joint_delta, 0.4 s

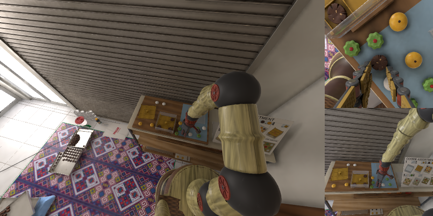R joints -10 11 44 108 -1 18 -39, 430 62 49, -1 0 -100, 77 -63 -1, 29. Torso joints 301. Base. Camera 35 182 945, 56 9 -83, 15 -99 -1

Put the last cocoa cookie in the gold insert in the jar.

R486464471514503551511496 B500500500
